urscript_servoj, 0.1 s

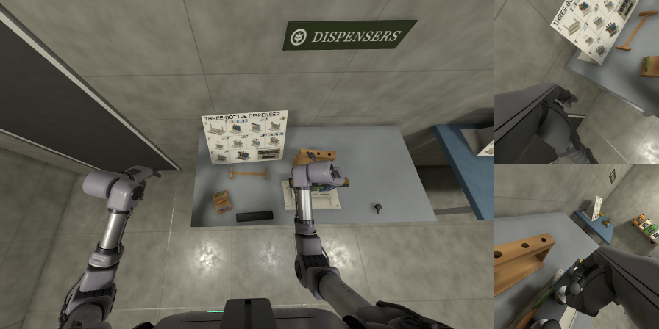R joints 3 -3 101 -40 -96 73, 418 -357 197, -1 0 -100, 17 -99 0, 20, tips 15 29 124, 22 64 125, 5 63 125, -12 43 56, -28 40 51. L joints -6 35 122 29 -89 -2, 394 404 240, -22 22 -95, -92 26 28, 96, tips 15 12 123, 26 -105 124, 5 -106 125, -16 -106 122, -40 -102 103. Torso joints 729. Base. Camera 216 -2 916, 36 -1 -93, -3 -100 0
servoj([0.0579, -0.0538, 1.7573, -0.6947, -1.6669, 1.2795]) # right
rq_move(202) # right
set_thumb([0.015, 0.029, 0.124]) # right
set_index([0.022, 0.064, 0.125]) # right
set_middle([0.005, 0.063, 0.125]) # right
set_ring([-0.012, 0.043, 0.056]) # right
set_little([-0.028, 0.040, 0.051]) # right
servoj([-0.1122, 0.6136, 2.1231, 0.5105, -1.5449, -0.0422]) # left
rq_move(0) # left
set_thumb([0.015, 0.012, 0.123]) # left
set_index([0.026, -0.105, 0.124]) # left
set_middle([0.005, -0.106, 0.125]) # left
set_ring([-0.016, -0.106, 0.122]) # left
set_little([-0.040, -0.102, 0.103]) # left
set_torso([0.729])
set_base([0.000, 0.000, 0.0000])

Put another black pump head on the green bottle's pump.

servoj([0.0598, -0.0538, 1.7586, -0.6941, -1.6691, 1.2777]) # right
rq_move(204) # right
set_thumb([0.015, 0.028, 0.124]) # right
set_index([0.022, 0.065, 0.125]) # right
set_middle([0.005, 0.064, 0.125]) # right
set_little([-0.027, 0.040, 0.051]) # right
servoj([-0.1116, 0.6121, 2.1219, 0.5096, -1.5446, -0.0435]) # left
set_base([0.000, 0.000, 0.0004])
